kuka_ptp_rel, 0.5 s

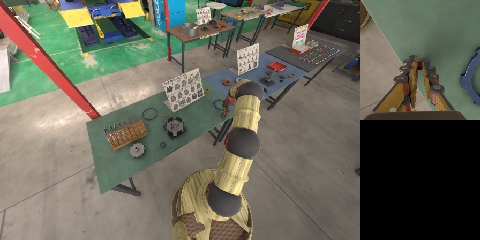R joints 36 46 22 65 0 46 -116, 613 -417 36, 0 0 -100, 99 -17 -1, 9. Torso joints 306. Base. Camera 50 166 929, 56 -16 -81, -27 -96 0

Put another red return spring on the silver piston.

PTP_REL {A1 0.01, A2 -1.01, A3 -0.06, A4 0.60, A5 0.00, A6 0.45, A7 -0.01}
GRIP(0.1)
